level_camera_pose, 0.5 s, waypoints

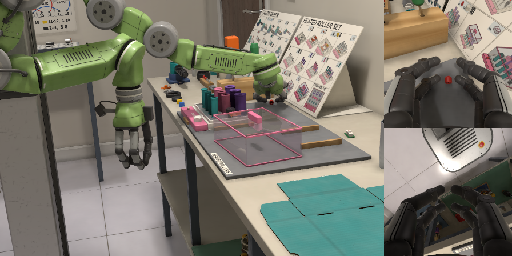R -159 428 1161, 0 100 0, 31 0 95, 9, tips 18 -12 147, 18 12 146, -18 12 146, -18 -13 147. L 238 423 1710, 18 53 83, 98 0 -21, 26, tips 18 21 147, 18 -21 147, -18 -21 147, -18 21 147. Base. Camera 1245, -2 29 96, 100 6 0
R460607540500600500531500595009t500500500i500500500m500500500r500500500 L560606677518553583598500479026t500500500i500500500m500500500r500500500 B500500500

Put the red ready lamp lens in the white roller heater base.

L560605679510588547598500480026m500499500
